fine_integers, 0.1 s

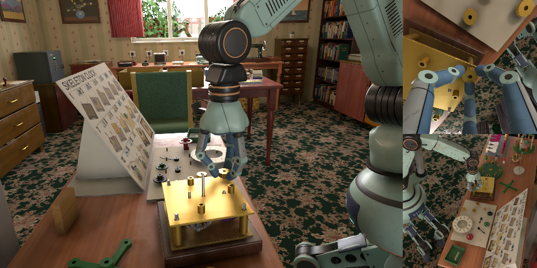R 335 303 94, -1 0 -100, -89 -45 1, 19, tips 0 -17 146, 15 9 147, -16 9 146. Base. Camera 200 816 360, 32 -89 -33, -94 -33 -2
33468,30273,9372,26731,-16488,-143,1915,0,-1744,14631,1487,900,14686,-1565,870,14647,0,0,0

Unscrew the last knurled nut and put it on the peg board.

33470,30266,9480,28212,-13851,-68,449,0,-753,14212,85,-78,13889,-185,216,13942,3,4,0
